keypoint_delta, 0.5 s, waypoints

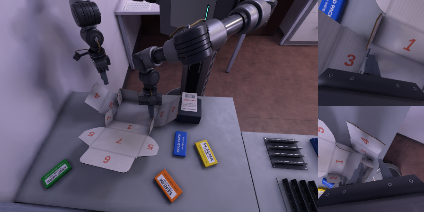R -298 537 540, -5 98 -20, -50 15 85, 43. L -70 670 403, -1 90 -44, -100 2 5, 0. Base. Camera 701, -4 82 57, 100 5 0

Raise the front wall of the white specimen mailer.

R596545506452498497539503511 L500503501499498497499498497 B500500500
